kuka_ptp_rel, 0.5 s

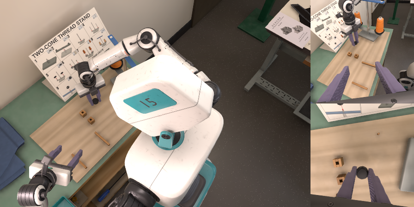R joints 100 17 -122 74 -71 65 75, 543 -116 83, 1 0 -100, -42 -91 -1, 30. L joints 24 50 9 131 -80 94 -17, 376 183 305, 28 -70 -65, -93 -36 0, 70. Torso joints 392. Base. Camera -78 318 1334, 25 -41 -88, -84 -54 1

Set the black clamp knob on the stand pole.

R: PTP_REL {A1 10.40, A2 6.82, A3 3.88, A4 4.82, A5 3.84, A6 10.14, A7 -4.18}
R: GRIP(17.5)
